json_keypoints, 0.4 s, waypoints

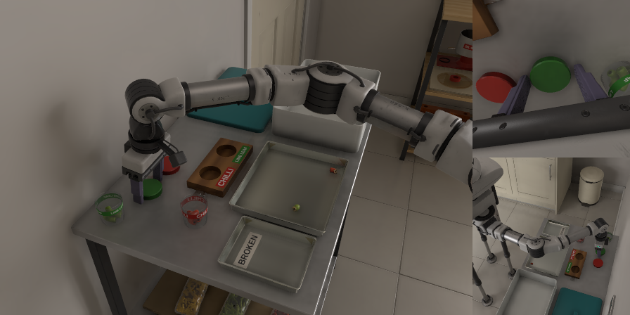R 819 343 15, 13 4 -99, -34 94 0, 68. Base. Camera 224 698 616, 54 -58 -62, -74 -68 -1
{"arm": {"points": [803.6, 337.8, 133.7, 834.2, 301.7, 14.9, 804.5, 384.4, 14.7]}, "base": [0.0, 0.0, 0.000]}

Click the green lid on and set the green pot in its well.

{"arm": {"points": [803.7, 337.7, 133.8, 827.8, 319.3, 15.0, 810.9, 366.6, 14.9]}, "base": [0.0, -0.2, 0.000]}
